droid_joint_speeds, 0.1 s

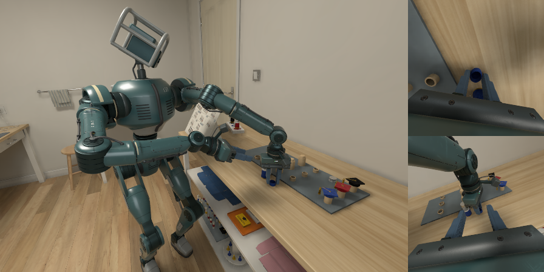R joints 76 19 -92 97 -149 25 -129, 511 144 165, 46 80 -39, 86 -51 -2, 49. L joints 97 -21 131 64 -115 -60 -85, 572 263 19, 0 0 -100, -78 -63 1, 28. Torso joints 358. Base. Camera 881 -393 484, -70 62 -34, 68 73 -5

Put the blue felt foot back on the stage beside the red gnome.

[0.00, 0.00, 0.00, 0.00, 0.00, 0.00, 0.00, 0.56, 0.00, 0.00, 0.00, 0.00, 0.00, 0.00, 0.00, 0.77, 0.000, 0.000, 0.000, 0.00]
